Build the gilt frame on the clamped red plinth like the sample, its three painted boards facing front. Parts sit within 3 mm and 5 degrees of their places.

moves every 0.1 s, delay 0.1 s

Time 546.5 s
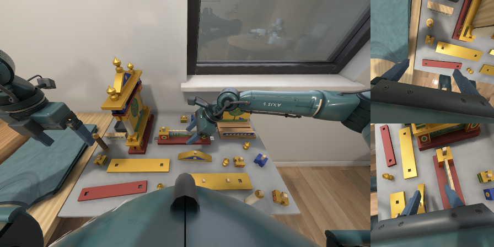C545 R504603324450587500500499600068e601541300 L421576304500600500600500498110e369535251 E500546

R478503455499501485500
R474503458499501484500
R467503465500500484500
R461503474500500485500
R457503488500500485500
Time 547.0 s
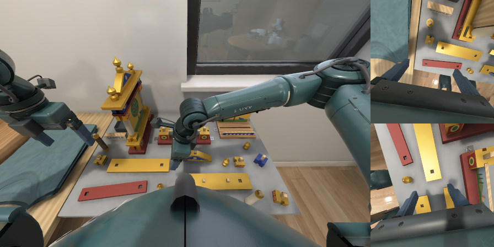C545 R488605304477597500500500600074e573534311 L421576304500600500600500499110e369535251 E500546

R456502499500500486500
R461501506500500488500
R470501510500500490500
R479501511500500493500
R486501508500500496500
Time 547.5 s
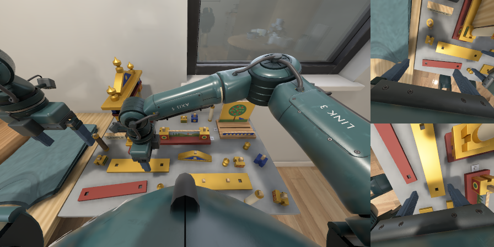C545 R469606307499600500500500600074e544533310 L421576304500600500600500498110e369535251 E500546

R493500505500500498500
hold
R500500500
hold
hold
R500509500
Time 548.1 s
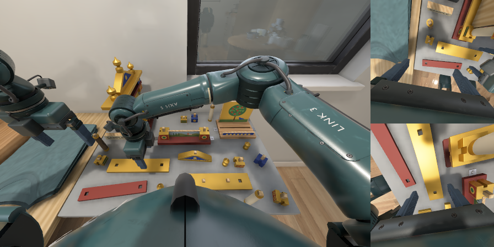C545 R468606308500600500500500600074e541534310 L421576304500600500600500498110e369535251 E500546

R501519500
R501527500
R501530501
R500528500
R500523500
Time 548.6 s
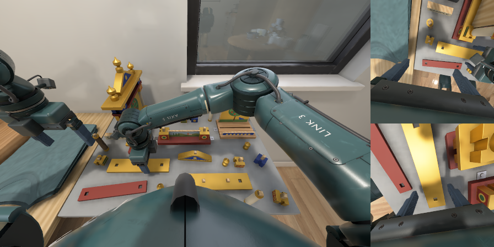C545 R468620308500600500500500600074e539541310 L421576304500600500600500499110e369535251 E500546

R500517500
R500512500
R500506500
hold
hold
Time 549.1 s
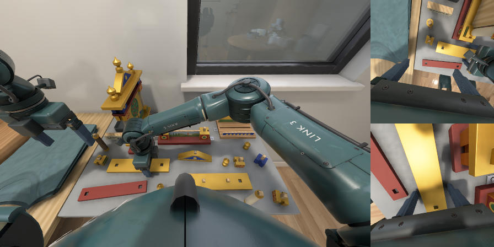C545 R468625308500600500500500600074e539544310 L421576304500600500600500499110e369535251 E500546

R500500500500500500472
hold
hold
hold
hold
hold
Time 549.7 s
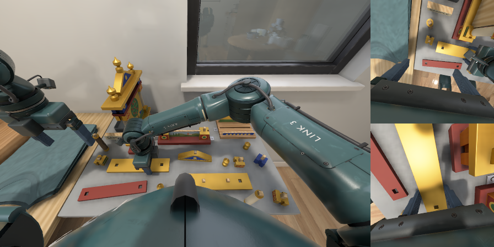C545 R468625308500600500500500600055e539544310 L421576304500600500600500498110e369535251 E500546

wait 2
R502490499
R506479499
R517471497
R530467495e532474506
R541470494e541473505
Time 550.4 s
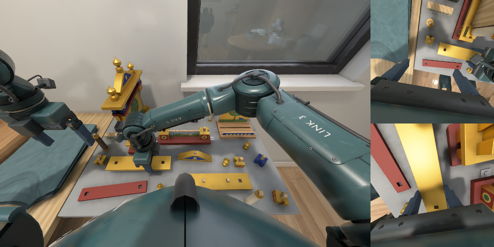C545 R473616307500600500500500600055e547536311 L421576304500600500600500498110e369535251 E500546

R548475493
R552479494
R553481497
R551483508
R546485521
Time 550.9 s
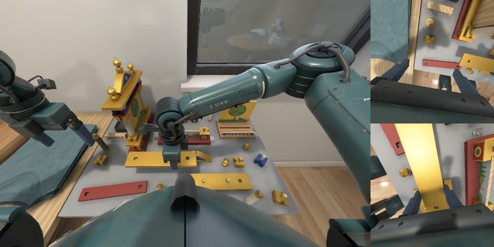C545 R500603305500600500500500600055e575527310 L421577304500600500600500498110e369535251 E500546

R536489536
R524492546
R513496546e506500498
R505498540
R501499530
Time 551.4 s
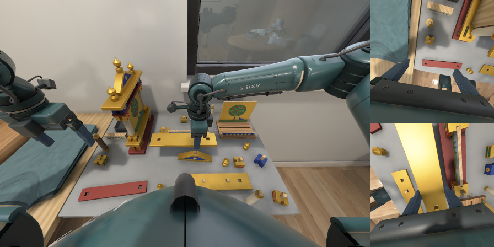C545 R514599325500600499500501600055e584527307 L421577304500600500600500499110e369535251 E500546

R500500520
R500500511
hold
hold
hold
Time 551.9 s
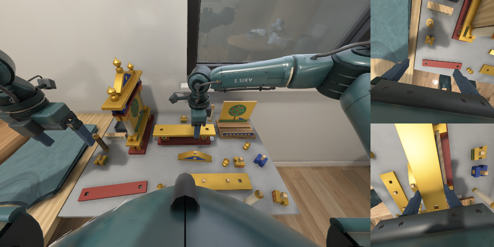C545 R514599333501600500500500600055e583528308 L421577304500600500600500498110e369535251 E500546

hold
R500500510
R500501520
R500504522
R499507519
R500508513
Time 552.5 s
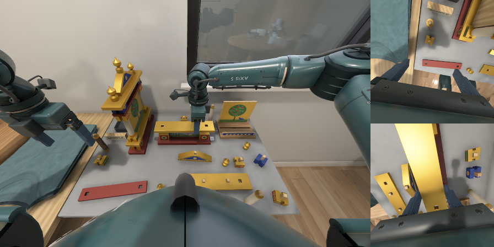C545 R514600340501600500500500600055e580530309 L421577304500600500600500498110e369535251 E500546

R500508506
R500505502
hold
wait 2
R500501500
R500503500
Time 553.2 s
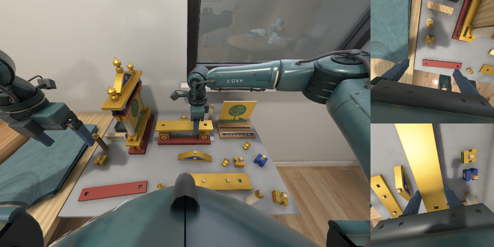C545 R514603343501600500500500600055e579531309 L421577304500600500600500498110e369535251 E500546

R500505500
R500505500
R500505500
R500505500
R500505500
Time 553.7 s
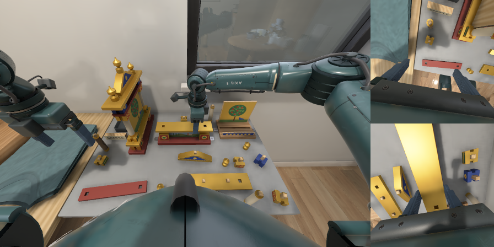C545 R514606343500600500500500600055e579533310 L421577304500600500600500498110e369535251 E500546

R500505500
R500505500
R500504500
R500504500
R500505500
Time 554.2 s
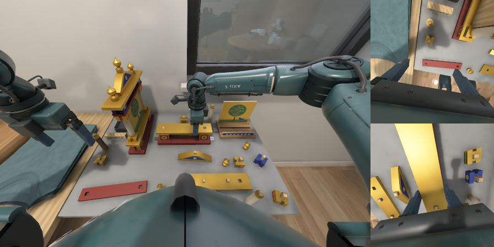C545 R514608343501600500500500600055e579534310 L421577304500600500600500499110e369535251 E500546

R500505500
R500505500
hold
R500502500
hold
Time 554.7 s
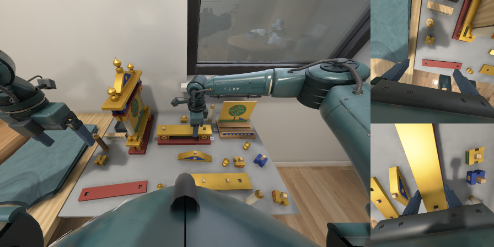C545 R514610343501600500500500600055e579535310 L421577304500600500600500498110e369535251 E500546

hold
R500501500500500500513
R500500500
hold
hold
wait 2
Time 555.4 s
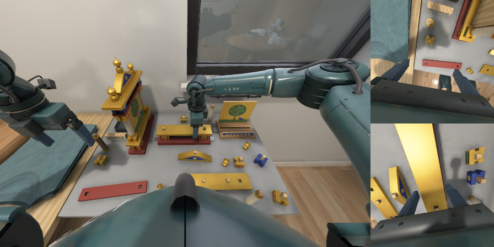C545 R514610343501600500500500600068e579535310 L421577304500600500600500499110e369535251 E500546

hold
R500493500500499500500
R500486501500497500479
R501485502500491499500
R501488504500486497500
R500490507501484497500
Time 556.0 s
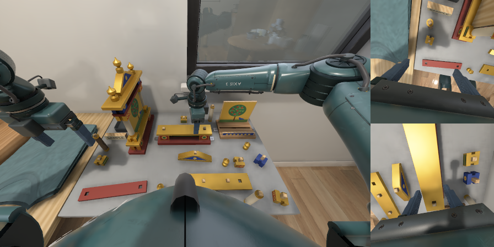C545 R514604344502600500488500599048e578532310 L421577304500600500600500498110e369535251 E500546

R500492509501483497500
R501494512501482497500
R501496514501482497500
R500497514501482497500
R500499514501482497500
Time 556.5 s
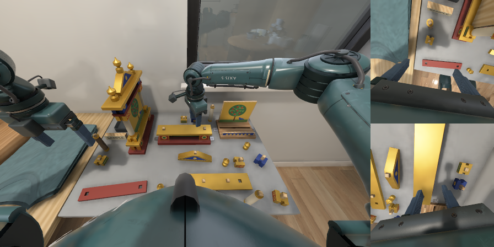C545 R515601350507600504456500590047e574532311 L421577304500600500600500498110e369535251 E500546

R501500514502482497500
R501501514502482497500
R501502514502482498500
R501504514502482498500
R502504514503482498500
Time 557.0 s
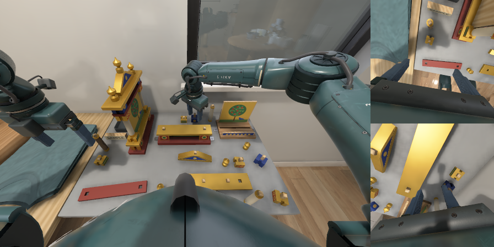C545 R515602358510599510428500570047e571533311 L421577304500600500600500498110e369535251 E500546

R501504514503482498500
R501505514503482498500
R501506513503482498500e498499500
R501506513503482499500
R501505513503482499500
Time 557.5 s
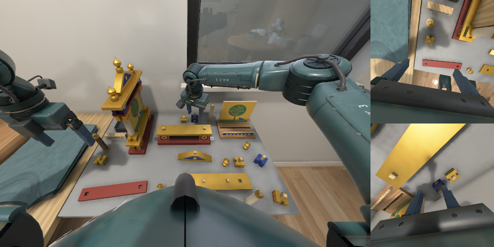C545 R516605366508598518409500541047e570534311 L421577304500600500600500498110e369535251 E500546

R502507512503482499500
R502507512503483499500
R502507511503485499500
R501506509502487500500
R501504507502489500500
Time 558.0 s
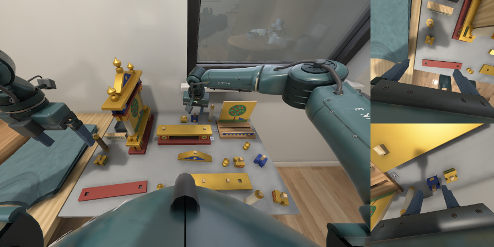C545 R517609371503597524401500512047e571537312 L421577304500600500600500499110e369535251 E500546

R501503505502492500500
hold
R500501501500499500500
hold
hold
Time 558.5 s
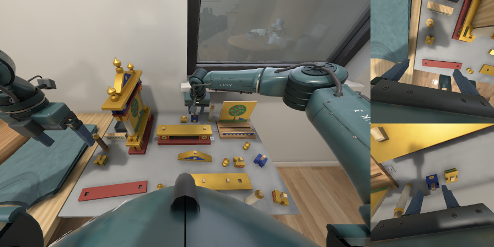C545 R517609373501597526400500504047e572537311 L421577304500600500600500499110e369535251 E500546

hold
R499511503
R499522506
R500528507
R500526507
R500521506
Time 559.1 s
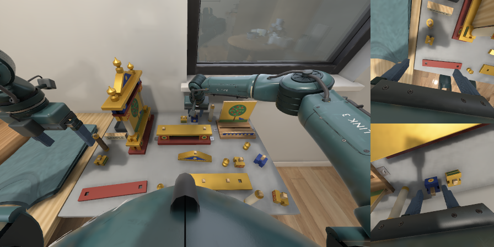C545 R517619375501597526400500505047e568544312 L421577304500600500600500499110e369535251 E500546

R500515504500499500500
R500507502
R500502501
R500500500
R500500500500500500478
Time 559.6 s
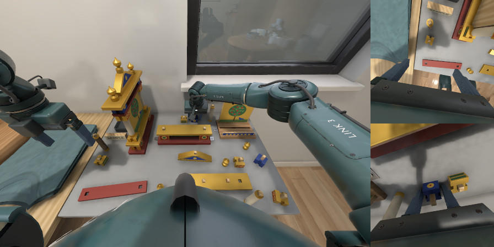C545 R517624377501597526400500504047e567547312 L421577304500600500600500498110e369535251 E500546

hold
hold
hold
hold
hold
R500491497
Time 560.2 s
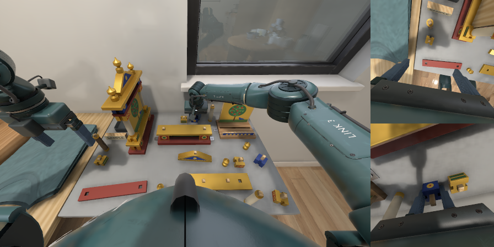C545 R517624377501597526400500504035e567547312 L421577304500600500600500498110e369535251 E500546

R500480494
R500469489
R499463483
R498461476
R494464471499499500500
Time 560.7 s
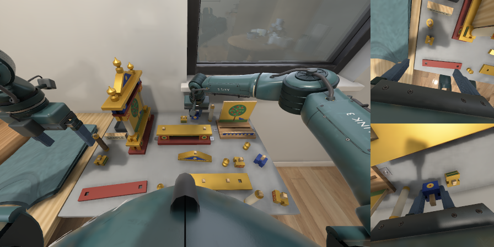C545 R516610371501596526400500504035e574536311 L421577304500600500600500498110e369535251 E500546

R485472465
R477481461
R471489460
R468494460500499500500
R466497460
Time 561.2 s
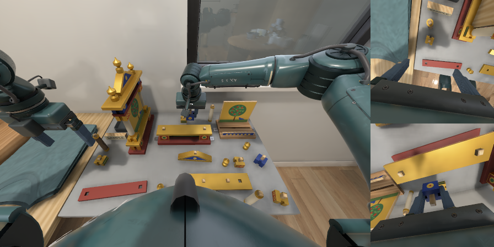C545 R505598351501597526400500503035e573528310 L421577304500600500600500499110e369535251 E500546

R466500461e476492501
R466503462499499500500
R466507462
R468514464500499500500
R471522467
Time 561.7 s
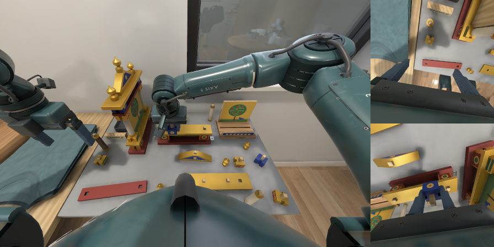C545 R487599330501597526400500501035e557526311 L421576304500600500600500498110e369535251 E500546

R476532473
R483539481
R490539489500499500500
R495533495
R499524499
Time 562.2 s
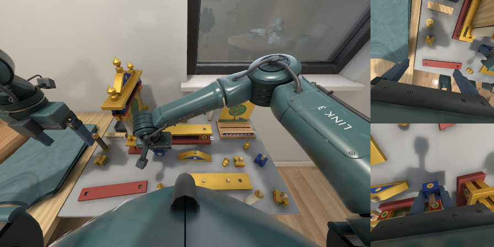C545 R477618319501597526400501500035e546537311 L421576304500600500600500498110e369535251 E500546

R500516500
R500508500
R500504500
hold
hold
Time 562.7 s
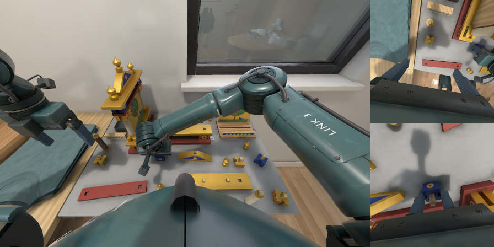C545 R477623319500597526400500500035e545540311 L421576304500600500600500498110e369535251 E500546

R500501500500500500513
R500500500
hold
hold
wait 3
R500489500
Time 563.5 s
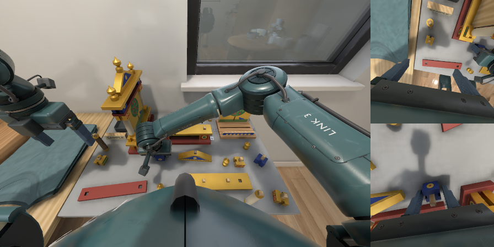C545 R477623319500597526400500500048e545539311 L421576304500600500600500499110e369535251 E500546

R500477500
R500466501
R503462503499500500506
R513464514
R524471525
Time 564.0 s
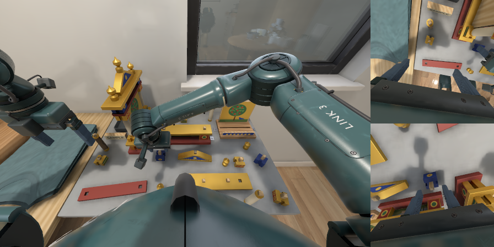C545 R478608320500597526400500500054e551530311 L421576304500600500600500498110e369535251 E500546

R528479536
R527486544
R524490549
R521491551
R518493552
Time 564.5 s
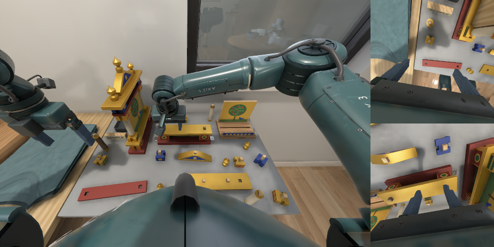C545 R492599343500597525400500500054e564528311 L421576304500600500600500498110e369535251 E500546

R516497553
R515505551
R514515546
R510525534
R506530521
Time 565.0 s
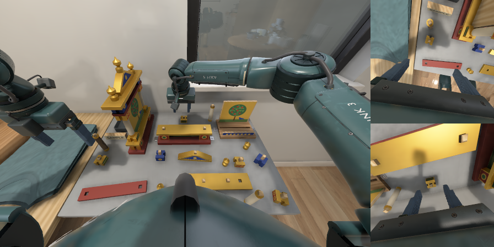C545 R501602369500597525400500500054e561536312 L421576304500600500600500499110e369535251 E500546

R502527510
R500520504
R500511501
hold
hold
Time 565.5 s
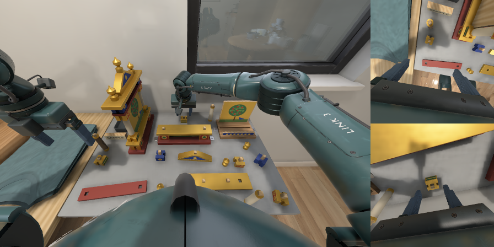C545 R502612373500597525400500500054e558542313 L421576304500600500600500498110e369535251 E500546

hold
hold
R500509502
R500518504501500500500
R500523505
R500521506
